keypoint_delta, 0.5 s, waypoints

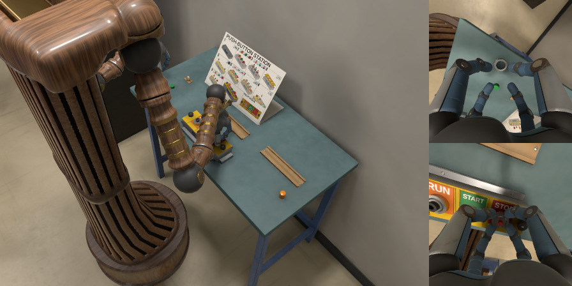R 16 1380 1132, 0 100 0, 17 0 -99, 36, tips 0 -27 178, 27 0 179, 1 28 179, -28 0 179. L -302 1371 1601, 0 100 0, -42 0 91, 56, tips 0 38 178, 38 0 178, 0 -38 179, -38 0 179. Base. Camera 1458, 1 78 62, 100 -1 0

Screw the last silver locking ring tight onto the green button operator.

R500493500492501505506501496t500496499i503500500m500503500r497500499 L500500500498500504502500496i500500500m500500500r500500500 B500500500
